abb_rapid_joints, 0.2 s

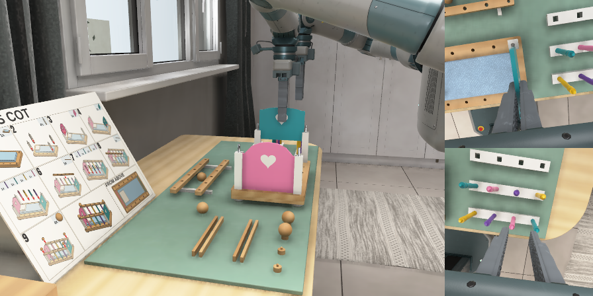R joints 103 78 -87 123 -78 102 -133, 440 -434 206, 0 0 -100, 0 -100 0, 35. L joints 111 -9 -102 91 111 -75 95, 469 -189 171, 0 0 -100, 0 -100 0, 5. Torso joints 581. Base. Camera 343 985 374, 25 -94 -24, -97 -25 0
T_ROB_R: MoveAbsJ [103.3,77.5,-86.7,123.4,-78.4,102.0,-132.6], vmax, fine, tool0;
T_ROB_R: g_MoveTo 35.4;
T_ROB_L: MoveAbsJ [111.1,-8.7,-101.9,91.2,111.0,-75.4,95.1], vmax, fine, tool0;
T_ROB_L: g_MoveTo 5.2;
Set_torso [580.7];
Set_base [0.0,0.0,0.0];

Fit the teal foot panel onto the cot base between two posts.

T_ROB_L: MoveAbsJ [107.8,-9.3,-104.7,92.1,107.4,-72.4,96.7], vmax, fine, tool0;
T_ROB_L: g_MoveTo 0.2;
Set_base [0.0,0.1,0.0];
